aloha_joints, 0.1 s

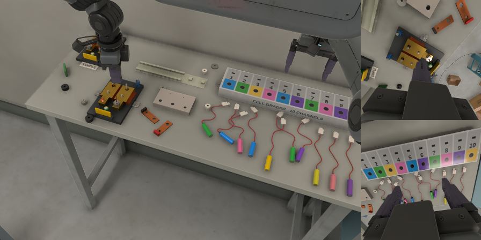R joints -9 2 -14 102 -4 -93 19, 367 -154 185, 0 0 -100, 0 -100 0, 94. L joints -16 62 -34 105 -44 -39 23, 206 373 120, 1 0 -100, -94 -34 -1, 1. Torso joints 751. Base. Camera -435 -39 819, 61 20 -77, 33 -94 2
[-0.279, 1.075, -0.595, 1.839, -0.769, -0.679, 0.400, 0.01, -0.155, 0.035, -0.251, 1.786, -0.070, -1.628, 0.324, 1.00, 0.751, 0.000, 0.000, 0.000]

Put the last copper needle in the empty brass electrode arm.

[-0.343, 1.116, -0.604, 1.772, -0.647, -0.590, 0.311, 0.00, -0.155, 0.036, -0.252, 1.787, -0.070, -1.628, 0.324, 1.00, 0.751, 0.000, 0.000, 0.000]
